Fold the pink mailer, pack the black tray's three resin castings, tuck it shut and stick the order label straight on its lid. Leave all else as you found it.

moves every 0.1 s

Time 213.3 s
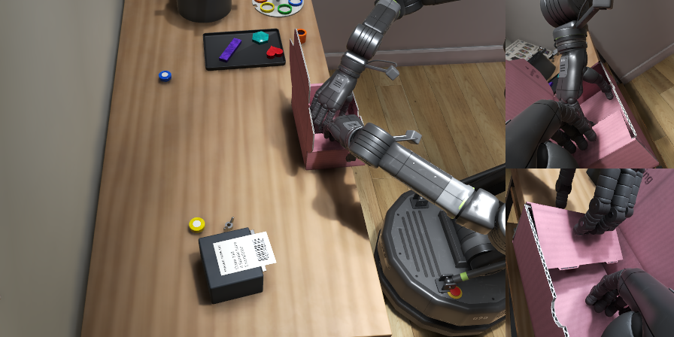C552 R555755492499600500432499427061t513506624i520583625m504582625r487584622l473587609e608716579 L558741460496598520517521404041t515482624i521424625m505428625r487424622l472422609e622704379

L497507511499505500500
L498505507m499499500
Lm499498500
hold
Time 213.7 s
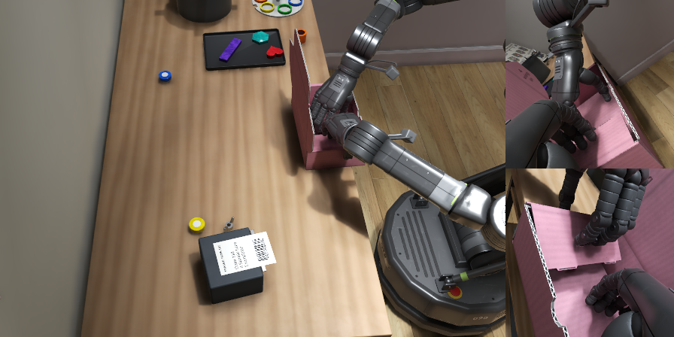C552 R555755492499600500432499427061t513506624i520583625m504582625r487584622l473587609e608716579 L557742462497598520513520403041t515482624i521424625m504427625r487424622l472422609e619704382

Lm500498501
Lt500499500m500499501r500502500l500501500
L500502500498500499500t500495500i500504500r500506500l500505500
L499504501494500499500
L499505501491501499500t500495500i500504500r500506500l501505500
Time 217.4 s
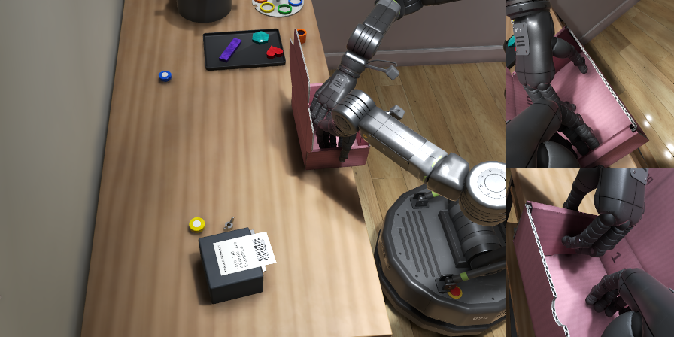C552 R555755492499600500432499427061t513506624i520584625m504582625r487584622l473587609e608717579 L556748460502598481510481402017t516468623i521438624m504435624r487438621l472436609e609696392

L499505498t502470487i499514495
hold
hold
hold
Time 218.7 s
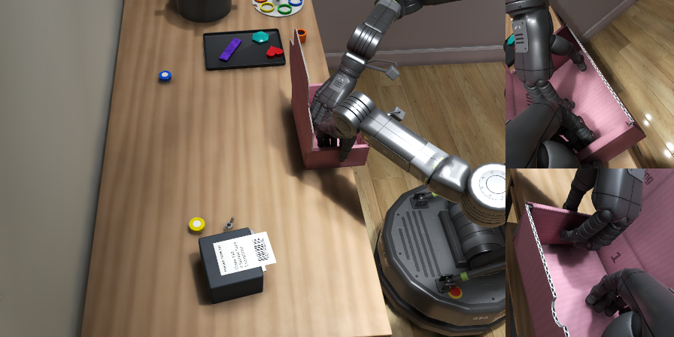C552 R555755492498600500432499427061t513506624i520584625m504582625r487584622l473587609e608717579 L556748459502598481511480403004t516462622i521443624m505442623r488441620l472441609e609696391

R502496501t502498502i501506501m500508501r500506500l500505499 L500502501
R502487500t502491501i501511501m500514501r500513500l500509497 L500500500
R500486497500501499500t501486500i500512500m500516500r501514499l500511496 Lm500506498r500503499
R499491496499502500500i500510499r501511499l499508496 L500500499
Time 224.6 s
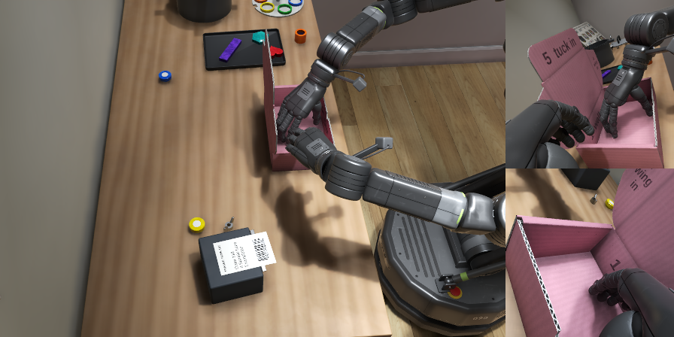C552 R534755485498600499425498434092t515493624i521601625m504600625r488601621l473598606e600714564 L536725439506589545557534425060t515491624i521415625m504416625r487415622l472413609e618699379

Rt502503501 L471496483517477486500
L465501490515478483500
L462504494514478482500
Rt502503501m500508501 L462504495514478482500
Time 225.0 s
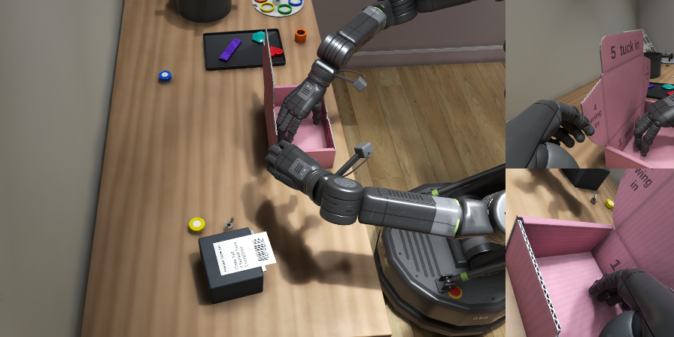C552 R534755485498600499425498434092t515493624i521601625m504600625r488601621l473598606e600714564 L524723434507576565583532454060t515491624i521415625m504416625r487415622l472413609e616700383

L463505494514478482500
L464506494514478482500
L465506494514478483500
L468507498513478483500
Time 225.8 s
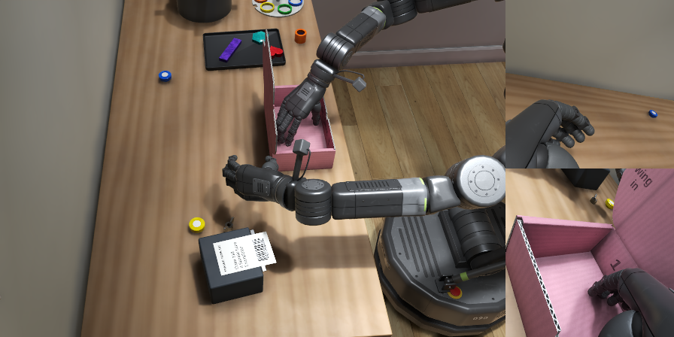C552 R534755485498600499425498434093t515493624i521597626m504605625r488601621l473598606e600714563 L501726438495550586600500506060t515491624i521415625m504416625r487415622l472413609e605699400

Rt500518503i500494501 L510502521
Rt500515502i500496501m500495501 L519502507
L525502502
L527501506
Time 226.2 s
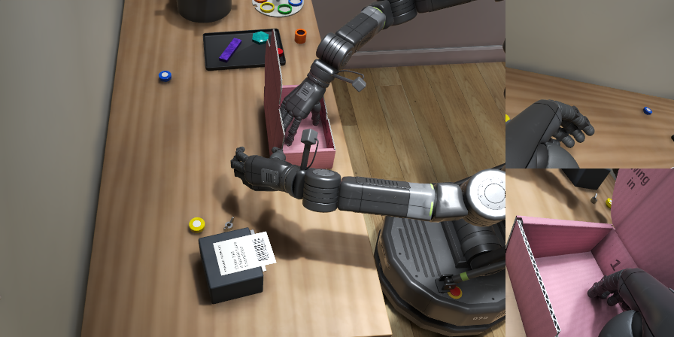C552 R534755485499600499425499434091t515494625i521596626m504605625r488601621l473598606e600713563 L507727444494550586600500507059t515489624i521415625m504416625r487415622l472413609e611701391

Rt501513502 L526499513t500502500
Rt501512502i500497500m500496501 L522497520
Rt501511502i500498500 L516494526t501505500
Rt501510502i500499500 L508492529t503506500
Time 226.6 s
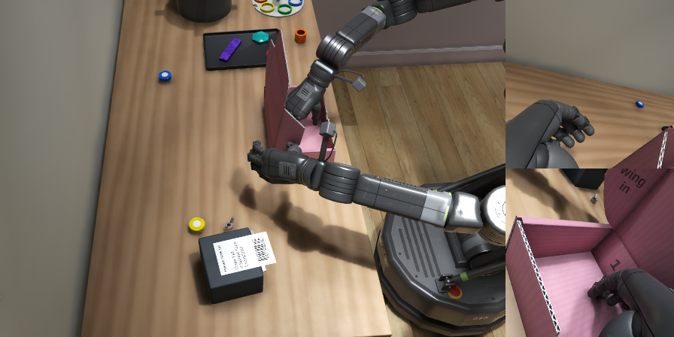C552 R534755485499600499425498434091t515494625i521596626m504605625r488601621l473598605e600714563 L515727449494550586600500507056t512487624i521415625m504416625r487415622l472413609e616702384

Rt501508501 L500490530t504507500
Rt501507501i500500501m501497501 L493490530t504507500e486489513
L486491528
Rt501506502i500501500 L481494525t504502501
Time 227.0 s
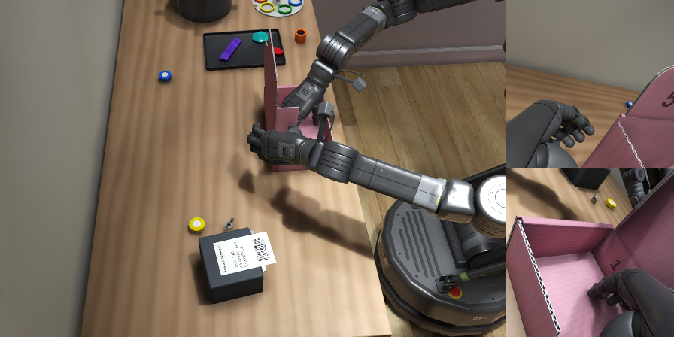C552 R534755485499600499425499434092t515494624i521597627m504605625r488601621l472599605e600714563 L514724460494550586600500506063t513494624i521415625m504416625r487415622l472413609e612698388

L477498520
Rt500508502i500499500 L476500517t505499501
Rt500512502i500497500m500495501 L478501512t504497500
Rt501517502i500494500m500494501 L484502508t503496500
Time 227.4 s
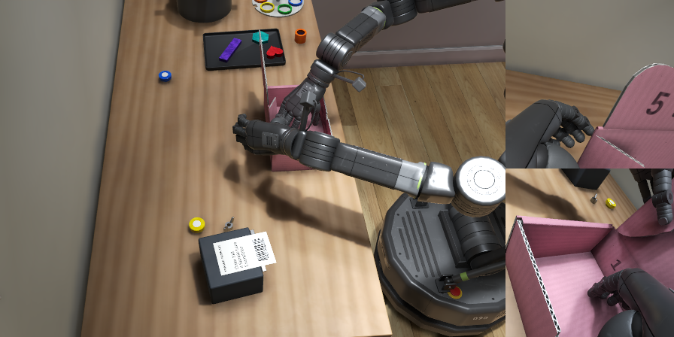C552 R534755485498600499425498434091t515494625i521597627m504605625r488601621l472599605e600714563 L505724466495550587600500506065t516496625i521415625m504416625r487415622l472413609e606699399

Rt501518502i500494501 L491501503t502495500
Rt501516502i500495501 Lt501495500
Rt501514502i500496501m501495501 Lt501494500
Rt501510501i500498500m501497501 L499500500t500494500
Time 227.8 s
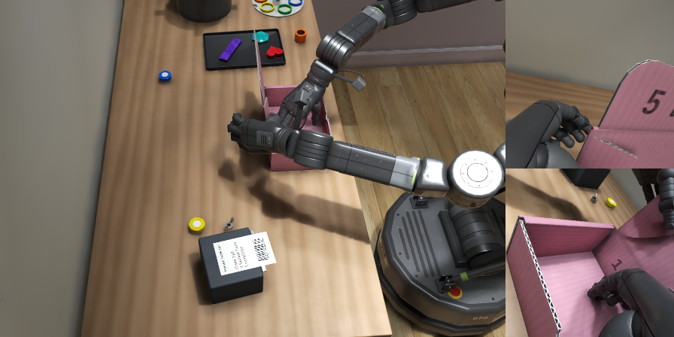C552 R534755485499600500425499434088t515496625i521596627m503604625r488601621l472599605e600713563 L503724467495550587600500506063t517493624i521415625m504416625r487415622l472413609e604699402

Rt501508501i500499500
Rt501507501 L502499499
Rt500505501i500501500m500498501 L513498495t499495500
Rt500503501 L525497489
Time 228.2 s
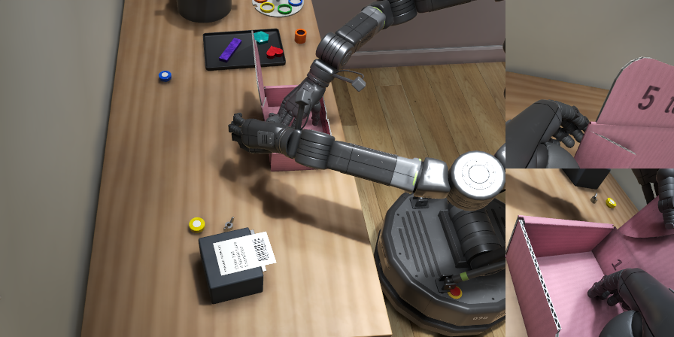C552 R534755485499600500425499434089t515496625i521596626m504603625r488601621l472599605e600713563 L505724466494550586600500507060t517490624i521415625m504416625r487415622l472413609e605699400

Rt500502501i500502500m500499501 L532499480
L530501472t499498500
L521502466e521500468
Rt501507501i500499500m501498501 L511498463t499501500
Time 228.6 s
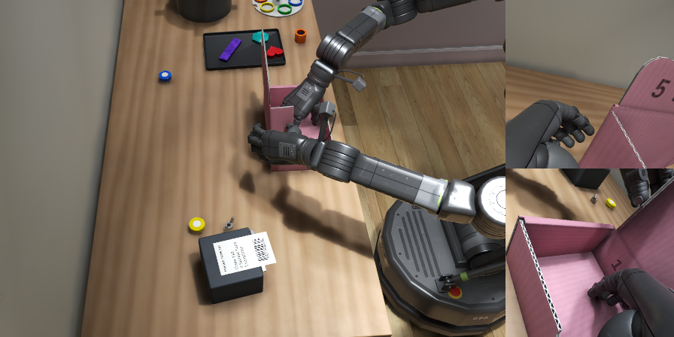C552 R534755485498600499425498434089t514495625i521597627m503603625r488601621l472599605e600714563 L515724457494550586600500507057t516488624i521415625m504416625r487415622l472413609e614699385

Rt501512501i500496500m501496501 L503489462t499503500
L499483467
Rt501511502m500497501 L498487480t500502500
Rt501509502i500499501
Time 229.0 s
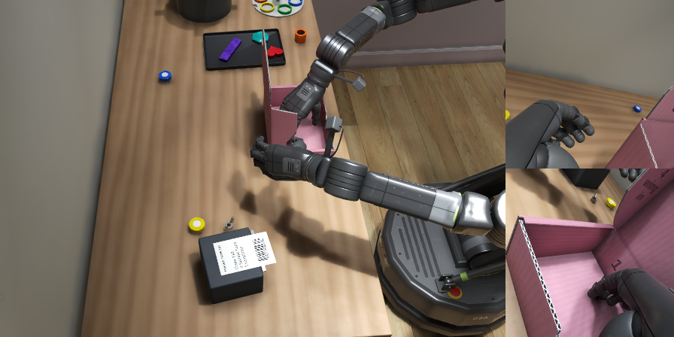C552 R534755485499600500425499434089t514495625i520596626m504603625r488601621l472599605e600714563 L516719444494550587600500507060t515490624i521415625m504416625r487415622l472413609e617698380

Rt501505501i500501500m500498501
Rt501504501
Rt501505501
hold
Rt501504501 L500499501
L499499502
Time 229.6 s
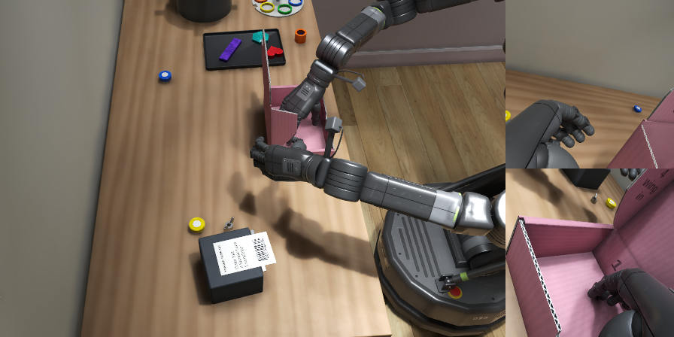C552 R534755485499600500425499434089t514495625i520596626m503603625r488601621l472599605e600714563 L516719444494550587600500507060t515490624i521415625m504416625r487415622l472413609e617698380

Rt501503501i501501500m501499501
hold
Rt501504501
Rt500507501i500499500m500498501
Rt500510501i500498500m500497501 L501499501t500501500i500499500m500499500r500499500l500499500
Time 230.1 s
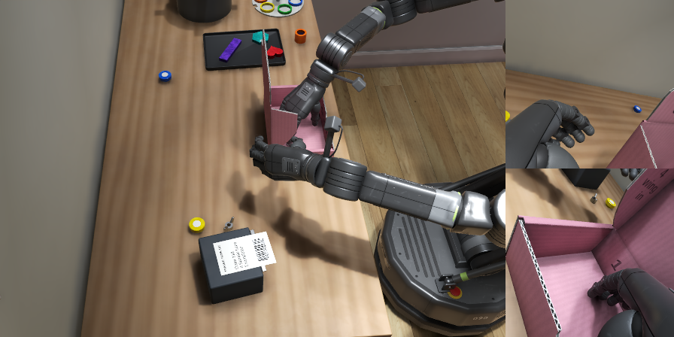C552 R534755485499600500425499434089t514496625i521596626m504603625r488601621l472599605e600714563 L516719444494550587600500507060t515490624i521415625m504416625r487415622l472413609e617698380

R503504503 L509499500496502501500t500507500i500494500m500494500r500493500l501497500
R503491503t501508501i500499500 L522500499491505502500t500512500i500488500m500488500r500488500l501493498
R503473502t501505501i500500501m501497501 L537499499484509504500t500515500i500486500m500486500r500486500l500491497
R502453501t500492499i500505499 L550498499480512506500m500490500l500492497e524478471
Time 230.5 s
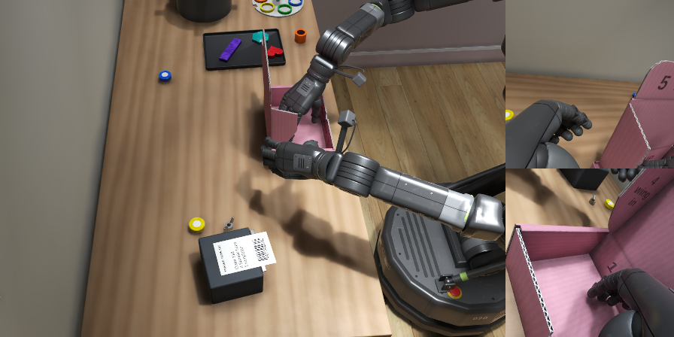C552 R534749486500600500425500434081t515502626i521596627m504601626r488601621l472599605e599712564 L525720443499562579600504499086t515504625i521402625m504403625r487402622l473405607e621695375

R502444506497499500500 L558497498477513506500
R502449511493496500500 L555499498479513505500l500497499
R502470510 L534500500486508503500l499498499
R500489506
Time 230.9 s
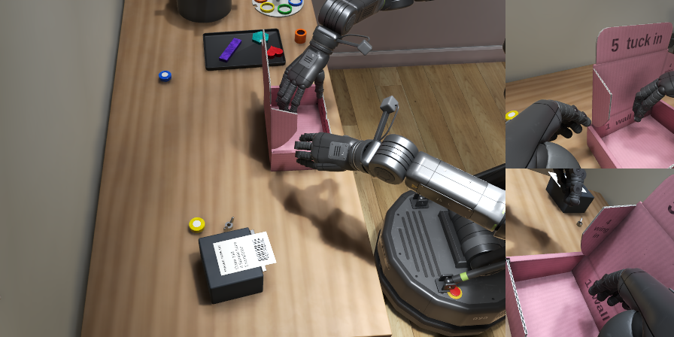C552 R535733488500600494427496432092t515493625i521600625m504601626r488601621l472599605e598706568 L542720442503578562598508484092t515507624i521400625m504400625r487400622l473401605e630687365

L501500501499501500500
hold
hold
L502499501
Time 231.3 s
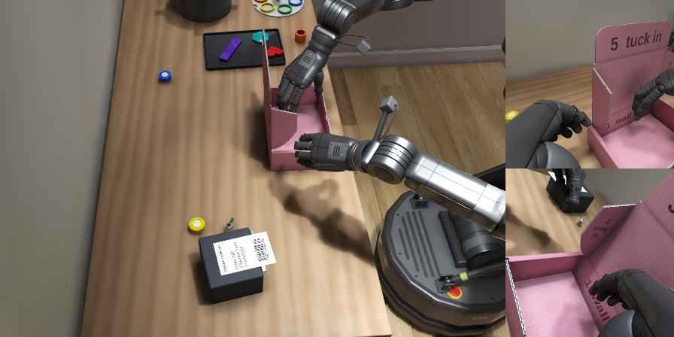C552 R534734488500600494427496432092t515493625i521600625m504601626r488601621l472599605e598706568 L542720442504578562598508484092t515507624i521400625m504400625r487400622l473402606e630687365

hold
hold
R501493525494496500500 L518501515489506503500
R502487549488493499500 L533502531479512506500
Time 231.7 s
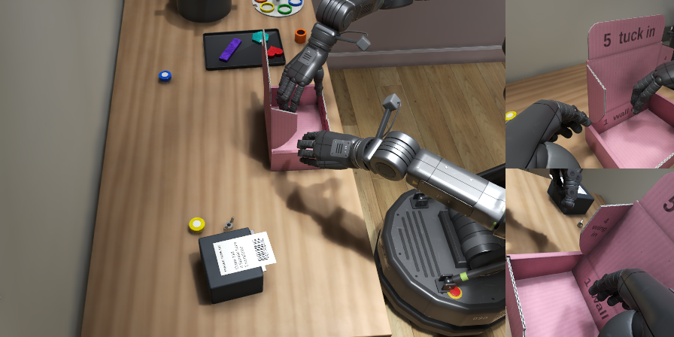C552 R534732492501600491429494430092t515493625i521600625m504601626r488601621l472599605e599706570 L546721444505583555597508479092t515507624i521400625m504400625r487400622l473402606e630686365

R502486565484491499500 L529502549474515508500
R503491564484491499500 L511503558475515507500
R501495560486491499500 L497505561476514506500e450487546
R500496559486491499500 L492508560476514506500e449485555
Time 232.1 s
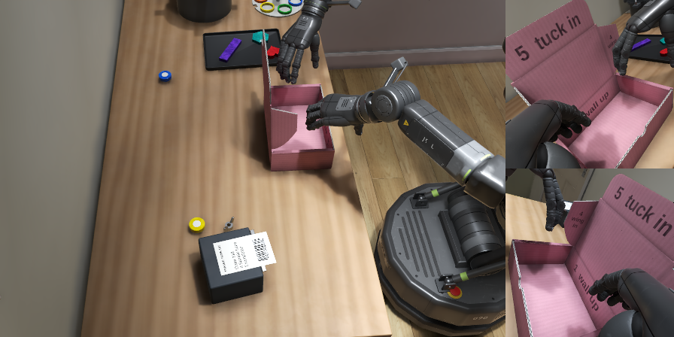C552 R535729516504596471438480424092t515493625i521600625m504601626r488601621l472599605e609708587 L550724465505597524590506457092t515507624i521400625m504400625r487400622l473402606e618682375

R501495558486491499500 L485511556477513506500e454487560
R503495557487491499500 L478516551479512506500e459492565
R503495548489493500500 L469521543486508504500
R503497535492495500500 L466526535
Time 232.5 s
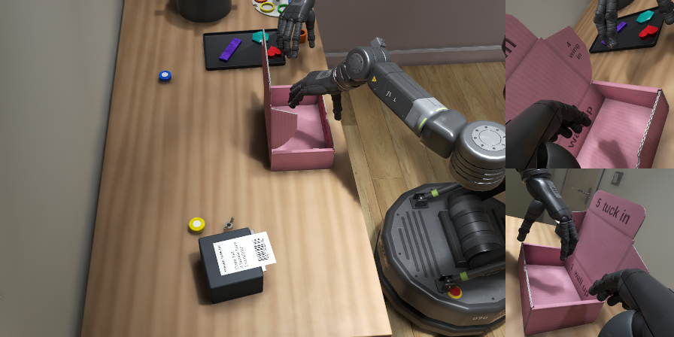C552 R536727536509589456445467423092t515493625i521600625m504601626r488601621l472599605e615709594 L540731483500600499583499445092t515507624i521400625m504400625r487400622l473402606e602678399

R502498517495497500500 L472537524
R501498505 L481545514
L491548504
L496543500e501522509
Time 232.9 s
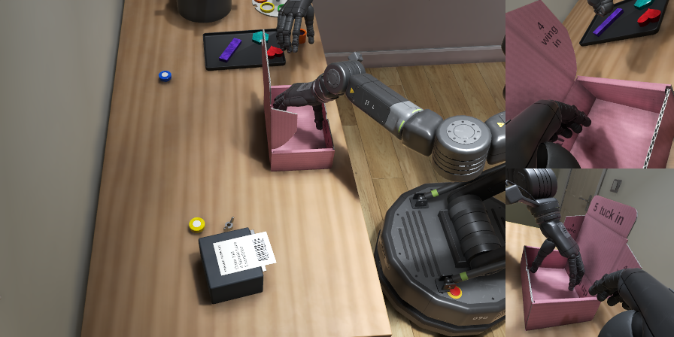C552 R536727539510588454447465423092t515493625i521600625m504601626r488601621l472599605e616710594 L533748488501600499583499445092t515507624i521400625m504400625r487400622l473402606e599687411

L500532498
L502522498
L502517497
L502516496
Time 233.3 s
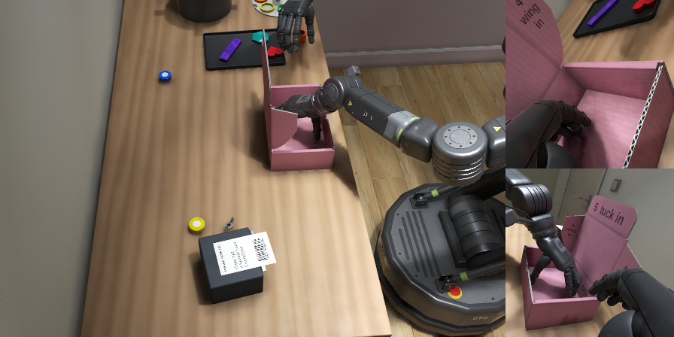C552 R536727539510588454447465423092t515493625i521600625m504601626r488601621l472599605e616709594 L533755488499600501583501444092t515507624i521400625m504401624r487400622l473402606e599692412

L503514496
Lm500498501
hold
hold
Lm500498502
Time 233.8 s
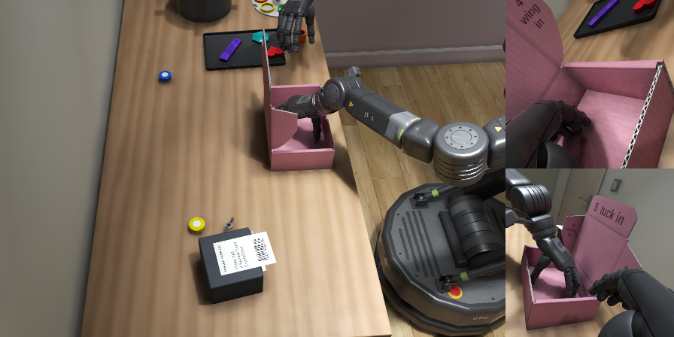C552 R536727539510588454447465423092t515493625i521600625m504601626r488601621l472599605e615710594 L533755488499600501583502445092t515507624i521400625m504401624r487400622l473402606e599693412

R491499498498504496500t500504500i500494500m500495500r500494500l500495502 Lt501499500
R476498498494511490500t500510500i500488500m500490500r500488500l500490504 Lm500497502
R463498497490517485500t500510500i500488500m500489500r500487500l500489503 L502514496
R457498497488520483500t500509500i500495500m500489500r500495500l500495501 L502514496
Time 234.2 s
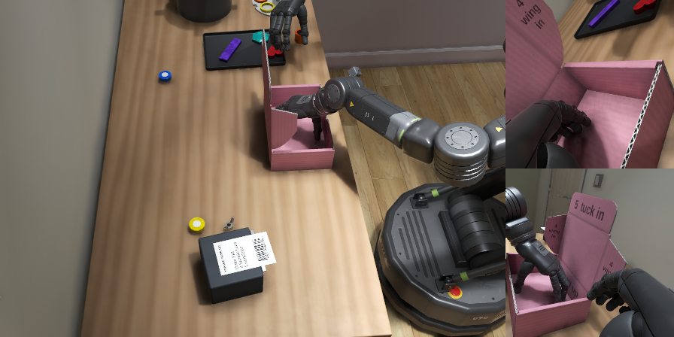C552 R529727538513583446434467432074t515502625i521589625m504592626r488590621l473588610e611709590 L533755488498600501583502445092t515507624i521400625m504401625r487400622l473402606e599693412

R458499496488520482500t500507499i500495500m500496499r500495500 Lt501498501
R458500497488521482500t500503500m500495500l499502499 Lm500496502
R460501497488521483500t500503500
R461501497489521483500t500502500i500498500 Lm500495501
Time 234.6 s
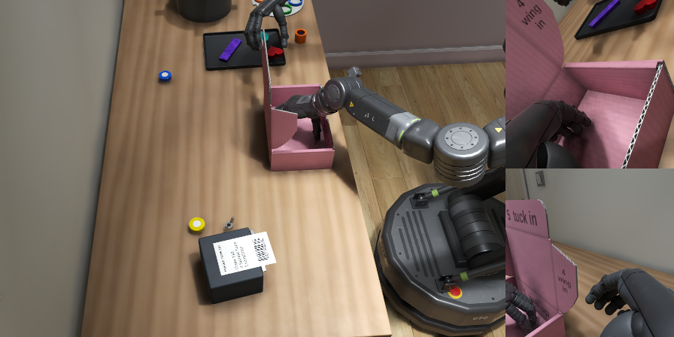C552 R513726537515570430412476458062t515507625i521585625m505585626r488586621l474583611e602705579 L532755488498600501583503445092t515508624i521400625m504401625r487400622l473402606e599693411

R463501497489519484500t500509500i500496500m500497500
R468501498491517486500t500499500i500499500m499500500l499504498 Lt500497500
R472502498491515488500t500499500i500501500 Lm499494501
R476501491493514489500e482472468
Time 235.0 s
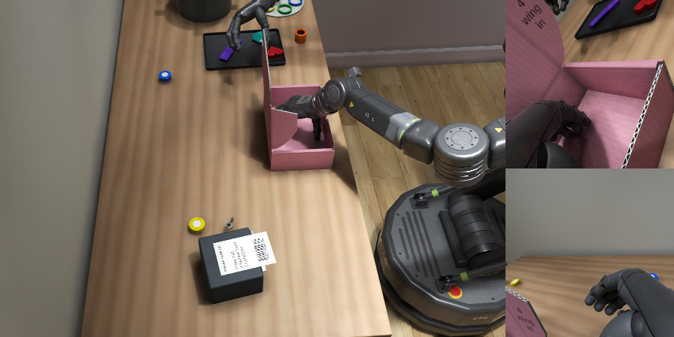C552 R500726536510556418402491482058t515510625i521583625m504584626r488586621l474583611e595697568 L532755488498600501583502445092t515508624i521400625m504401625r487400622l472402605e599693412

R480501479493512490500e487481471 Lm499494501
R486502472496509492500e498506489
R494502472 Lm499493501
R501500475
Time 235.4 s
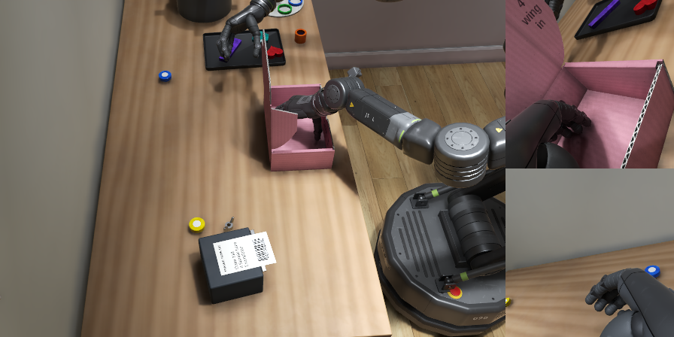C552 R495727526505550414400500495060t515509625i521584625m504584626r488586621l474584611e593696562 L533755488498600501583502444092t515507624i521400625m504401625r487400622l472401605e599693412

R508500483 Lt500496501
R514503493 Lm499493500
R521504501
R526503501
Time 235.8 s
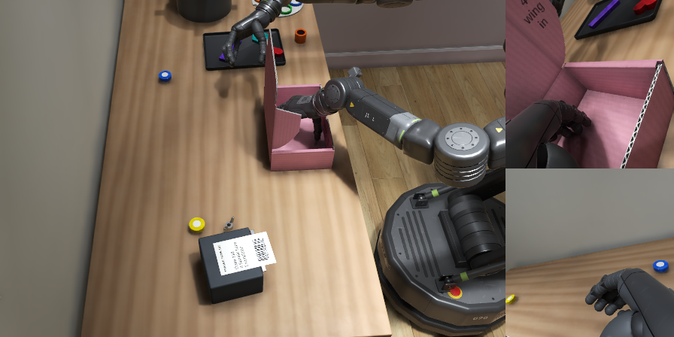C552 R500727522505550414400500495059t515510625i521584625m504584626r488586621l474584611e599706570 L533755488498600501583502444092t515507624i521400625m504400625r487400622l472401605e599692412

R528501495 Lt500496501m499493500
R526499487
R521496479t501496500
R515493474t502495500 Lt500496502m499492501
